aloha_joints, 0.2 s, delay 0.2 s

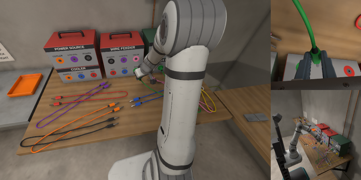R joints 11 18 120 44 20 -67, 592 -51 89, 48 15 -86, -28 96 1, 18. Torso joints 442. Base. Head -15 47. Camera 1 130 624, 66 -17 -73, -25 -97 0
[0.195, 0.309, 2.102, 0.772, 0.350, -1.164, 0.16, 0.442, 0.000, 0.000, 0.000, -0.256, 0.815]

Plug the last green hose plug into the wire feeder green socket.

[0.109, 0.433, 1.988, 0.160, 0.197, -0.206, 0.00, 0.442, 0.000, 0.000, 0.000, -0.255, 0.815]
